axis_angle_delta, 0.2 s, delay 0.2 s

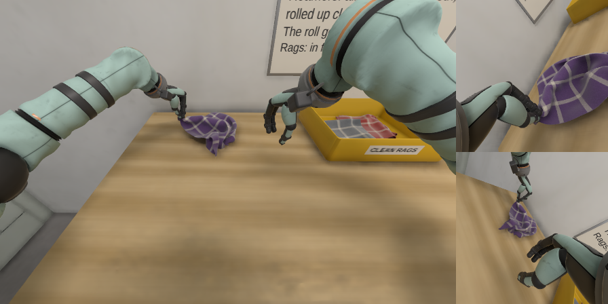R 586 -104 121, 2 1 -100, 93 36 2, 31, tips 13 18 104, 18 61 105, 4 62 105. L 782 150 64, 9 -5 -99, -90 42 -10, 0, tips 9 -33 104, 17 -37 103, 4 -40 105. Base. Head 0 18. Camera 289 0 321, 76 0 -64, 0 -100 0

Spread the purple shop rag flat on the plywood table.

right position: 2.4 4.7 -0.9; rotation: 0.03 -0.08 1.00 7.0; gripper: 3.2; thumb: 0.0 -0.1 0.0; index: 0.0 0.0 0.0; middle: 0.0 0.0 0.0
left position: 0.0 0.0 0.0; rotation: -0.41 -0.12 -0.90 0.1; thumb: 0.7 -2.8 -1.4; index: -0.1 1.4 -0.8; middle: 0.0 1.0 -0.6
base: 0.0 0.0 0.0
head: 0.0 0.1
